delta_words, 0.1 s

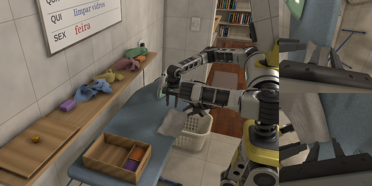R 172 724 1118, 0 100 0, -92 -1 39, 38. L 258 759 1088, -55 70 46, 66 70 -28, 29. Base. Camera 1653, -1 50 87, 100 2 0

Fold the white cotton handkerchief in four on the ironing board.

L right 0 close 5
